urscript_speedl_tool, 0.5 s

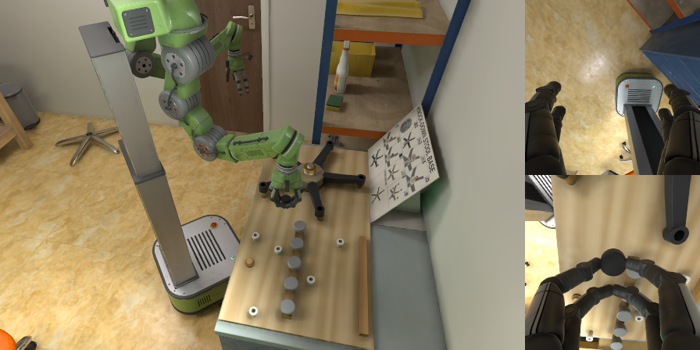R 59 847 744, 0 100 -1, 100 0 -4, 26, tips 19 -19 146, 18 22 146, -18 5 140, -18 -5 140. L -142 828 1490, 0 100 0, 48 0 -88, 126, tips 18 74 147, 18 -74 147, -18 -74 147, -18 74 147. Base. Camera 991, -1 70 72, 100 2 0

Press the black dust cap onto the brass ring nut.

speedl(in_tool([0.238, 0.128, 0.000, -0.01, 0.00, -0.86]), a=5) # right
rq_move(232) # right
set_thumb([0.000, 0.000, 0.000]) # right
set_index([0.000, 0.000, 0.000]) # right
set_middle([0.000, 0.000, 0.000]) # right
set_ring([0.000, 0.000, 0.000]) # right
speedl(in_tool([0.001, 0.000, 0.000, 0.00, 0.00, 0.00]), a=5) # left
rq_move(0) # left
set_thumb([0.000, 0.000, 0.000]) # left
set_index([0.000, 0.000, 0.000]) # left
set_middle([0.000, 0.000, 0.000]) # left
set_ring([0.000, 0.000, 0.000]) # left
set_base([0.000, 0.000, 0.000])
